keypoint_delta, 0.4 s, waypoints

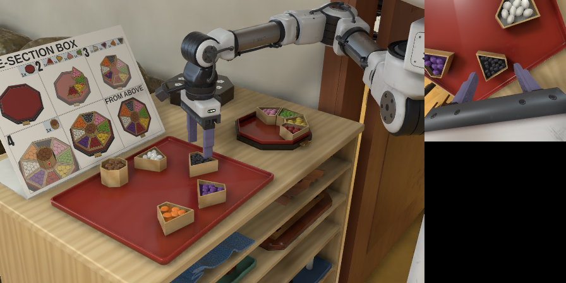R -20 561 1075, 0 100 1, -45 -1 90, 72. Base. Camera 630, 1 46 89, 100 -1 0

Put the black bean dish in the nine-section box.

R498533497500500500498500499 B500500500
